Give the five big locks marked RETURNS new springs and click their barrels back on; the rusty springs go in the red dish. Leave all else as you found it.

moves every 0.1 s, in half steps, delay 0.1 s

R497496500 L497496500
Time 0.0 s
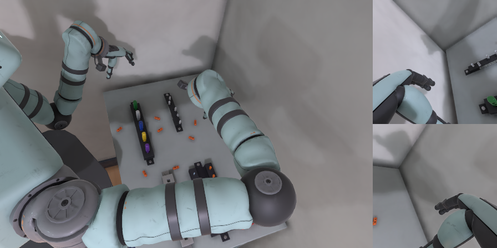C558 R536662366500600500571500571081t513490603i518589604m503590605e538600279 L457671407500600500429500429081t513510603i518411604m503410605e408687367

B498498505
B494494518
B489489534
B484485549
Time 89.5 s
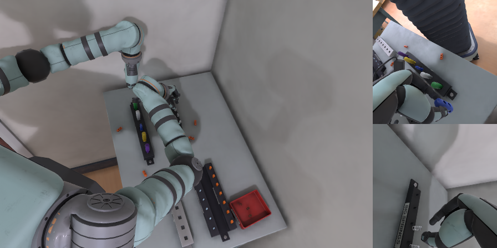C558 R506703396540590485534500594008t513525604i513554605m506537562e512665313 L465687408493591542485458589005t512473604i513449605m505462553e402643379

hold
R499508498
R499518498 Lt502493498i501507498
R496520497
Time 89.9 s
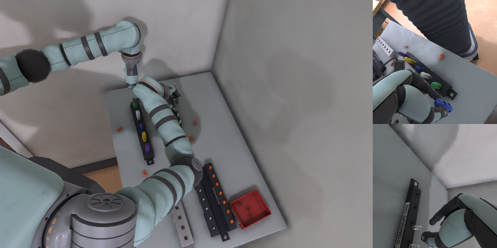C558 R506705396540590485534500594008t513525604i513554605m506537562e512665313 L465687408493591542485458589005t512473604i513449605m505462553e402643379

R496516497
R499508498
hold
hold
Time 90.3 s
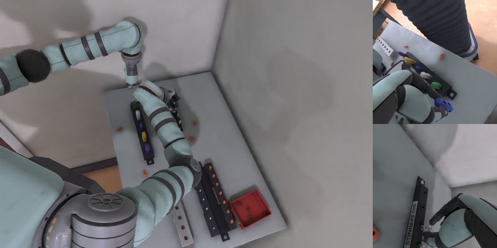C558 R506708396540590485534500594008t513525604i513554605m506537562e511666312 L465687408493591542485458589005t513473604i513449605m505462553e402643379

R497496499
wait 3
R497496499
hold
hold
Rt500502500i500497500
R499498498t500504500i501495500
Ri501495500
Rt500504500i501496500
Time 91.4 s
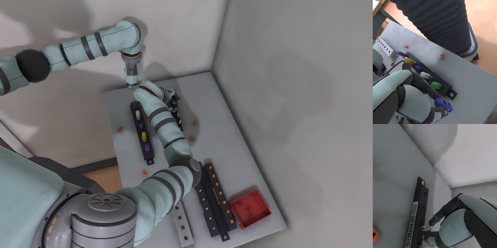C558 R506708396540590485534500594003t513528604i513550606m506537562e511666312 L465687408493591542485458589005t513473604i513449605m505462553e402643379

Rt500501500
hold
Rt500501500
Rt500501500i500498499
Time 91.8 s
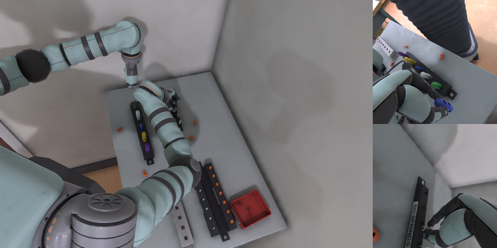C558 R506708396540590485534500594001t513529604i514548606m506537562e511666312 L465687408493591542485458589005t513473604i513449605m505462553e402643379

hold
Rm500499499
R499494498i500499500
R499488498
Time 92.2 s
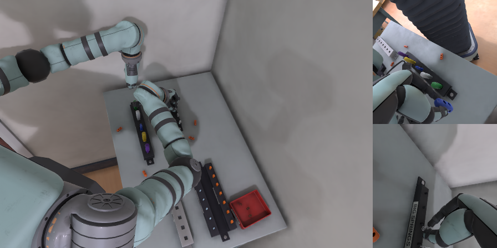C558 R506708396540590485534500594000t513529604i514547605m506536561e511666312 L465687408493591542485458589005t513473604i513449605m505462553e402643379

R499478498e507490505
R496468497e507488505
R496462495500498500500
R482466484500490500500
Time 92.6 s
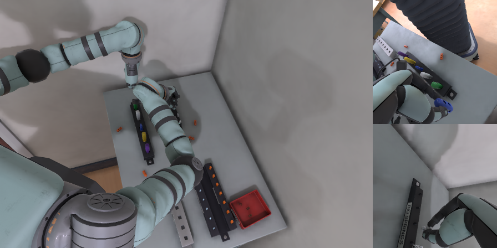C558 R506703396540591486534500594000t513529604i514547605m506536561e512665313 L465687408493591542485458589005t513473604i513449605m505462553e402643379

R465474473500482500500
R451478462500474500500
R440482453500468500500
R436484449498466501500
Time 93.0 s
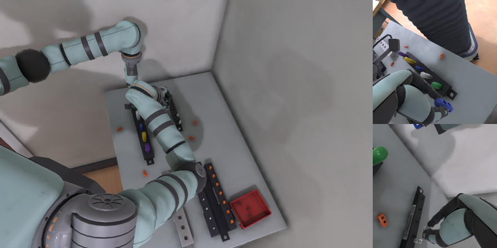C558 R496698389542591494515499599000t513529604i514547605m506536561e515667307 L465687408493591542485458589005t513473604i513449605m505462553e402643379

R433486448498466501500e514506478
R437490452500470500500
R442494457498476501500
R450498464498486501500
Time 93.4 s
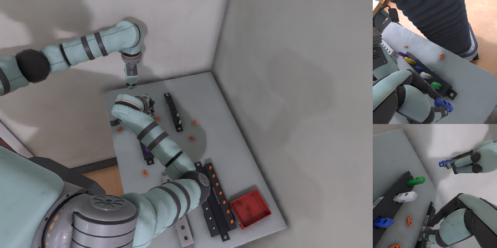C558 R482696379542591503493500600000t513529604i514547605m506536561e517670302 L465687408493591542485458589005t513473604i513449605m505462553e402643379

R459502469500492500500
R466504476
R476504483t500502500
R489500490
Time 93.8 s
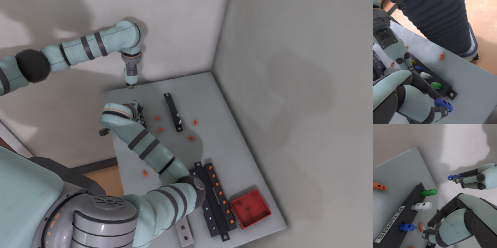C558 R475697374542591505489500599000t513529605i514547605m506536561e514673301 L465687408493591542485458589005t513473604i513449605m505462553e403643379

hold
Ri500498500
hold
R497498499
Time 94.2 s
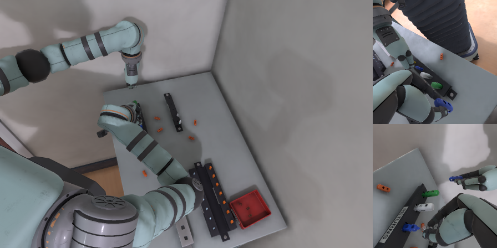C558 R475697373542591505489500599000t513530605i513547606m506536561e513673301 L465687408493591542485458589005t513473604i513449605m505462553e403643379

R497502499
R499508498t500501499
R499510498i500499499
R496508497
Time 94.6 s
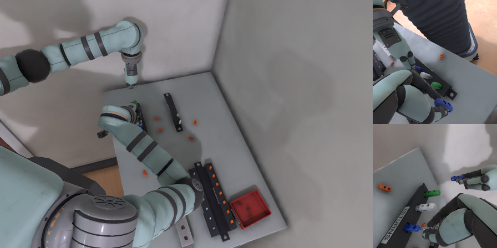C558 R475699373542591505489500599000t513530605i513547606m506536561e514674300 L465687408493591542485458589005t513473604i513449605m505462553e403643379

R499504498
hold
hold
hold
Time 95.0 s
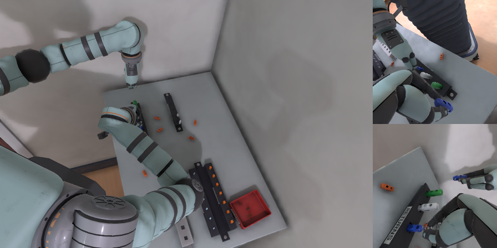C558 R475700373542591505489500599000t513530604i513547605m506536561e514674300 L465687408493591542485458589005t513473604i513449605m505462553e403643379

Rt500501500
Rt500499500i500499500 L496498497
Ri500501500
Rt500498500i500502500 L498498496
Rt500498500i500503500 L504496485496498500500
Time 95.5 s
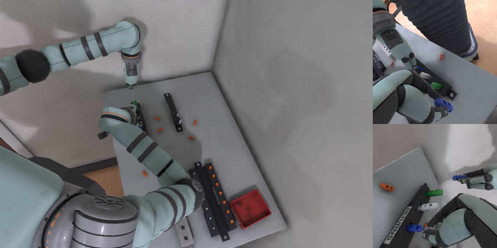C558 R475700373542591505489500599000t512529604i513547605m506536561e514674300 L465687408493591542485458589005t513473604i513449605m505462553e402643379

R496496497t500497500i499504500 L507496468488494499500
R484494494t500495500i499507500m500500501 L514496447482490495500
R473492491t500496500e486502509 L520496431474488492500
R469492486502498495500e482506509 L522496421470486492500
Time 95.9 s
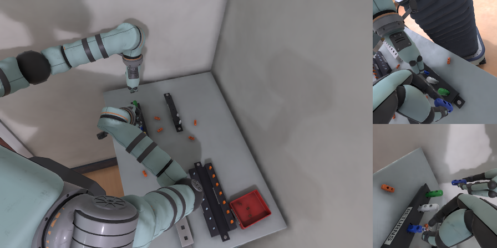C558 R473700373542591505489500599007t512525604i513553605m506536561e512674301 L468687399493595532479468592005t513473604i513449605m505462553e403645378

R471496481503496488500e478512504 L523496418470484492500
R484504472502496477500e483514497 L521498423472486493500
R500510467503496470500e493508490 L518498431475488494500
R506514466504494467500 L514504445480490496500
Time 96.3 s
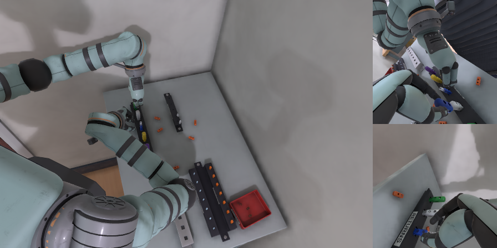C558 R469700368553585508487499599010t512523604i513555605m506536562e508677300 L473687381496599510468489594005t513473604i513449605m505462553e402651375

R508514465503494465500 L511508462488494497500
R508512470503496470500 L507512472
R505508478502496477500 L504512480
R501504488503498488500 L502508490
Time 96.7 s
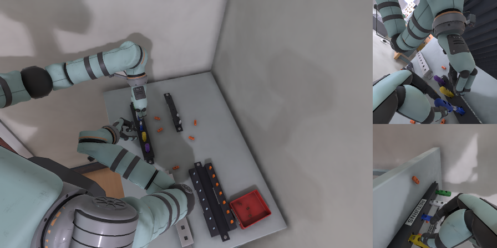C558 R471703362571570512483500598010t512523604i513555605m506536562e508679296 L475690373497600502464497593005t513473604i513449605m505462553e403654373

R500500496
R499498498499500498500
hold
hold
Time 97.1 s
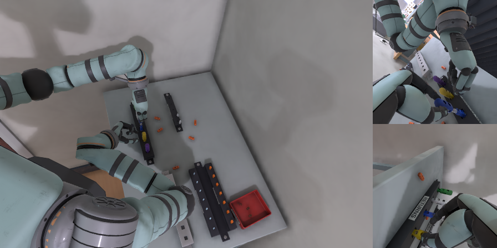C558 R472703361573567513482500598010t512523604i513555605m506536562e508679296 L476691373497600502464497593005t513473604i513449605m505462553e403654372

hold
hold
L497496499
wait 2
L497502499499496498500
L497508499501494497500
L497514499501496497500
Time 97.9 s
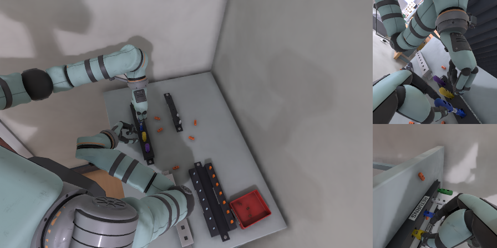C558 R472703361573567513482500598010t512523604i513555605m506536562e508679296 L476692373498600502463497593005t513473604i513449605m505462553e402655372

L497516499
L499516498
L499514498
L499512498
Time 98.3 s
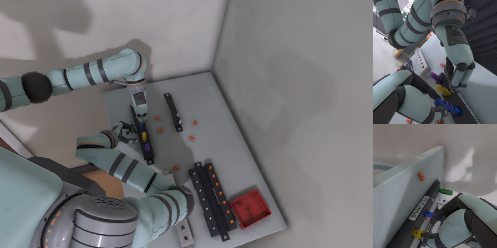C558 R472703361573567513482500598010t512523604i513555605m506536562e508679296 L476696373499600502461497592005t513473604i513449605m505462553e402657371

L499508498
L496504497
hold
hold
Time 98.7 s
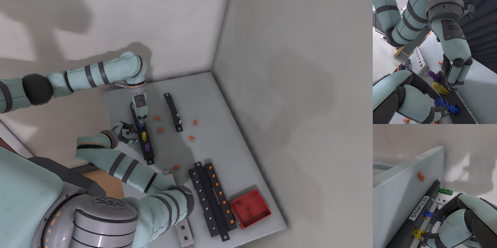C558 R472703361573567513482500598010t512523604i513555605m506536562e508679296 L475698373499600502461497592005t513473604i513449605m505462553e402658370

hold
Lt502486495i502513495m500501501
L497498499t503476490i504522490
Lt504471486i505527486
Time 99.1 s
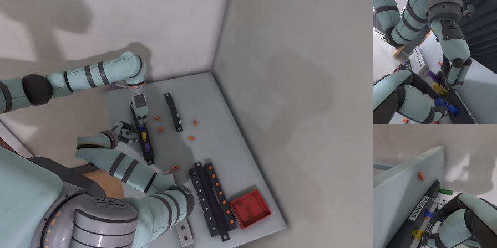C558 R472703361573567513482500598010t512523604i513555605m506536562e508679296 L475698373499600502461497592003t513472604i513449605m506463554e402658370

L497498499500498500500m500499499
L499504498500496500500i505527486
L499508498500496500500
L497510499500494500500
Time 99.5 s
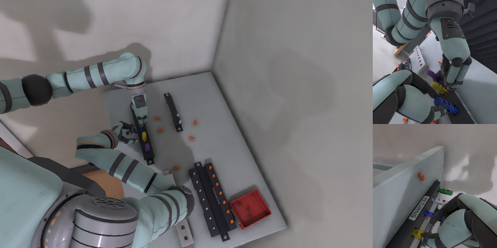C558 R472703361573567513482500598010t512523604i513555605m506536562e508679296 L475699373499600502460498591003t512471604i513450605m506462553e401659370

L497512499500494500500
hold
hold
L498506501500502500500
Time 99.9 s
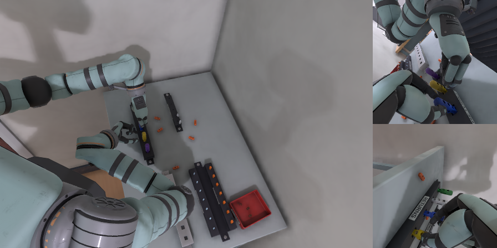C558 R472703361573567513482500598010t512523604i513555605m506536562e508679296 L475700373499600502457498590003t512471604i513449605m506462553e401659370

L499510503500504500500
L497512504
L496516502
L496520500
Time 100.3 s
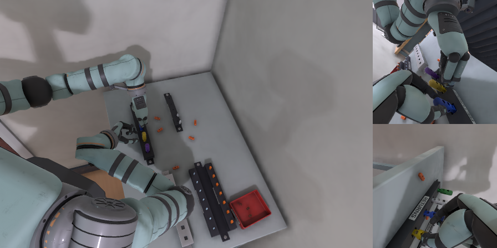C558 R472703360573567513482500598010t512523604i513555605m506536562e508679296 L475701373499600502459498591003t513471604i513449605m506462553e402659369

L496520502
L496514502
hold
L496506502
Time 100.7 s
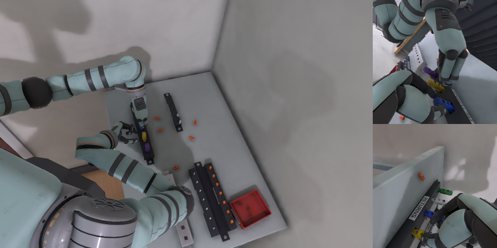C558 R471703360573567513482500598010t512523604i513555605m506536562e508679296 L475702373499600502459498591002t512471604i513449605m506462553e402659369

L498500501
L498500501
hold
hold
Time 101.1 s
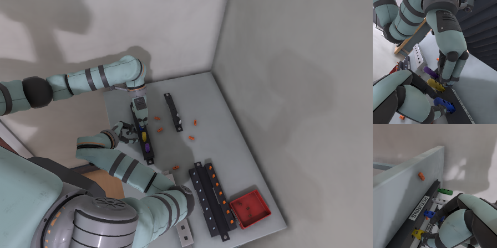C558 R472703361573567513482500598010t512523604i513555605m506536562e508679296 L476702373499600502459498591003t513471604i513449605m506462553e402659369

Lt502486495i503515495
L498498501t501500500i500501500
Lt500501500i500499500
Lt500501500i499499500
Lt500502500i500499500
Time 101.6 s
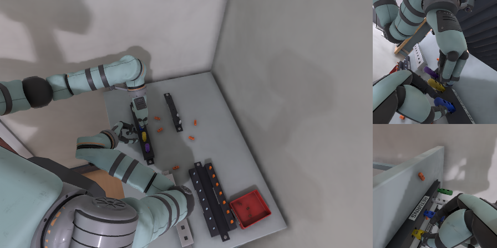C558 R472703361573567513482500598010t512523604i513555605m506536562e508679296 L476702373499600502459498591006t513472604i513447605m506462553e402659369

L497496499t500503500i500498500
L497484499t500504499i500497499
L499470498t500503500i500497499
L501462493500502500500
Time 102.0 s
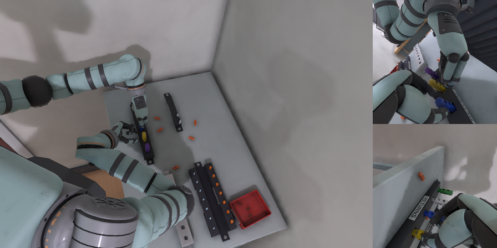C558 R472703361573567513482500598010t512523604i513555605m506536562e508679296 L475699373499600502459498591010t513476603i513444605m506462553e401658370

R499498498 L501462484500504500500t500502500i500499500m500501503e507494501
R506504499 L509474467497506499500t500502501m500501506
R516512501 L514488451496510497500i500500501m500502506
R521516503 L513500452497510499500m500501506
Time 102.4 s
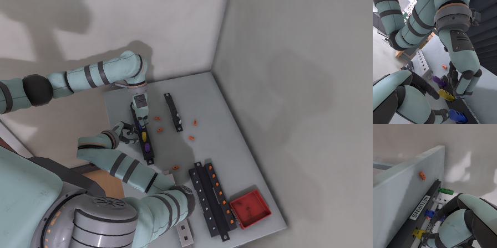C558 R473705361573567513482500598010t512523604i513555605m506536562e510678296 L478694367500600501463499593013t513478604i513443605m506463558e403658369

R521518503e524482504 L511510462497508499500m500501503
R519516502e522484505 L505520478m500500502
R513512500 L500526491m500499501
R507504501 L498526496
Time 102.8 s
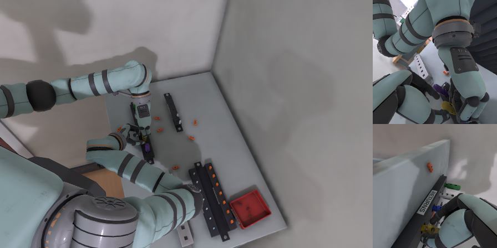C558 R478709362573567513482500598010t512523604i513555605m506536562e514675296 L479698362500600500467500594013t513478605i513443606m506464561e405661366

L497520499m500499501
L497510499
Rm499500501
hold
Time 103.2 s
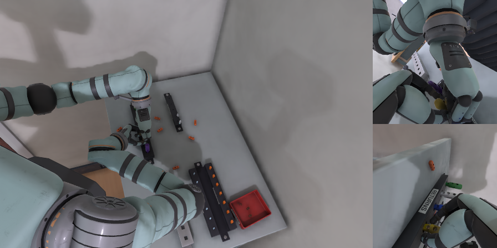C558 R478709362573567513482500598010t512523604i513555605m505536563e514675296 L479702362500600500467500594013t512478605i513443606m506463562e405662365

Rm499501501
Rt500502500i500497500 Lt500497500i499503500
R499498498t500505500i500495500 L497496499t500494500i500506500
R499500498
Rt500504500i500495500 Lt500494500i500506500
R497498499t501499500i501495500 Lt500499500i500506500
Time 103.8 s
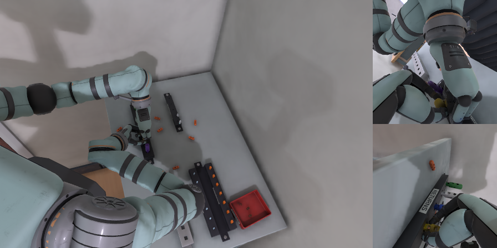C558 R478709362573567513482500598006t512526605i513552606m505537563e514675296 L479701362500600500467500594006t512474605i513448606m506463562e405662365

Ri501494500 Lt501494498i501507498
Rt501513496i502488495m501500498 Lt502481493i503518492m500500498
Rt503525490i505476488m501500497 Lt504469485i506528484m500500497
Rt504534483i507469480 Lt505466482i507531481
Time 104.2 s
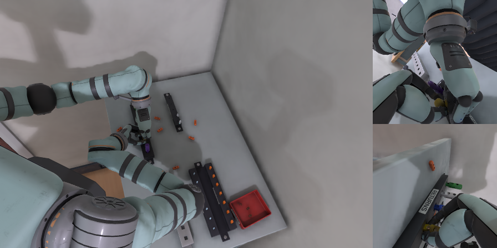C558 R478709362573567513482500598003t513527604i513549606m505537562e514675296 L479701362500600500467500594004t513473604i513450605m506463561e405662365

R498502496i506471482m500500497 Lm500500497
R498506496m500500497 Lt505467483m500500497
R498510496i506472483 L497494499500494500500
R500514496m500500497 L499490498500488500500m500500497
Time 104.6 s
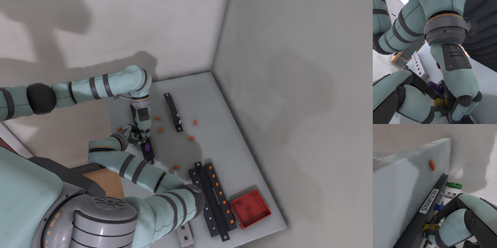C558 R478709362574566514482499598000t513530603i514547604m506537558e514675296 L479701362500600500465500594003t512472604i513451605m506463557e404662365

L499488498500490500500
L500484500
Rm500500498 L502480499500498500500m500500498
L501476497
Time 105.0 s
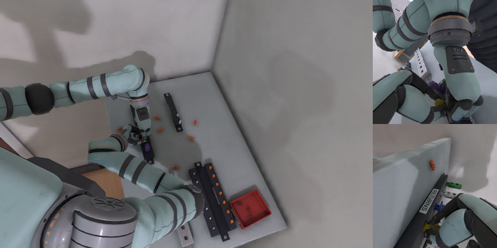C558 R478709362574566514482499598000t511531603i514547604m506537556e514675296 L479700362500600500461500592003t511472604i513451605m506463555e403662366

L499474498
Rm500500498 L497480499i507530482m500499498
hold
L501496502
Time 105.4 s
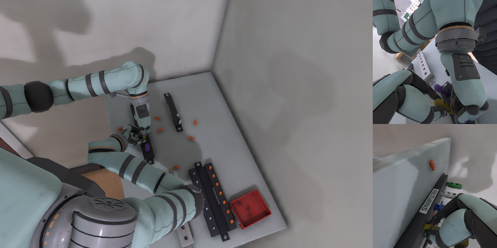C558 R478709362574566514482499598000t512531603i514547604m506538554e514675296 L479696361500600500460500592003t511472604i513451605m506462553e403661367

L501498502
hold
hold
Lt507467482
hold
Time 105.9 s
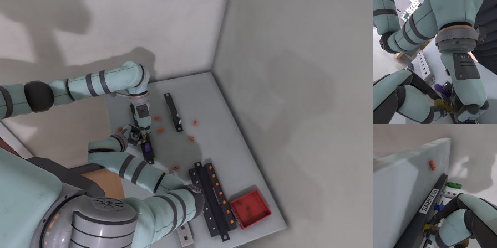C558 R478709362574566514482499598000t512531603i514547604m506537553e514675296 L479696362500600500460500592003t511472604i513451605m506462552e403661367

hold
hold
R499506498t502516494i503484493 Lt506473488i505524488
R499498498t499500500i500499500 Lt506478491i504519491
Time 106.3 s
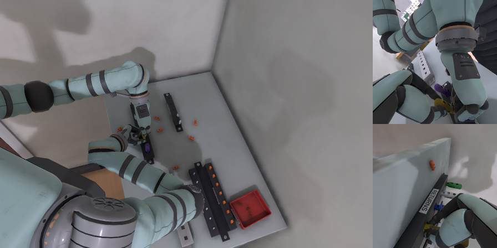C558 R478709362574566514482499598000t512531603i514547604m506537553e514675296 L479696362500600500460500592003t512472604i513451605m506462552e403661367

Rt500499500i500501500 L500496500t505482494i503516494
R499498498t500499500i500502500 L500494500t503485495i502514495
Rt500499500i500502500 L497482499t501487496i502512496
Rt500498500i500503500 L496470497t500489496i502511496
